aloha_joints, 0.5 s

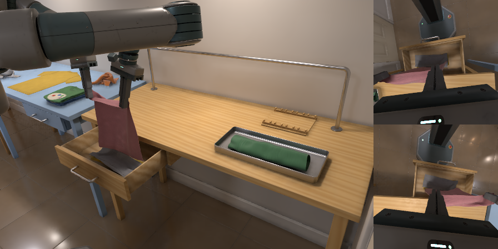R joints 89 37 -102 113 98 -72 74, 493 -111 993, -20 18 -96, 3 98 18, 2. L joints 99 33 -116 113 -75 60 -109, 487 101 993, -21 -19 -96, -2 98 -19, 2. Torso joints 811. Base. Camera -124 -915 1419, 68 55 -48, 59 -80 -8
[1.727, 0.579, -2.019, 1.975, -1.308, 1.055, -1.898, 0.02, 1.548, 0.648, -1.772, 1.973, 1.717, -1.252, 1.285, 0.02, 0.811, 0.000, 0.000, 0.000]

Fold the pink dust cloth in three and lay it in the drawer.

[1.704, 0.583, -2.097, 2.128, -1.457, 0.957, -1.729, 0.03, 1.503, 0.673, -1.831, 2.127, 1.596, -1.180, 1.425, 0.03, 0.805, 0.000, 0.000, 0.000]
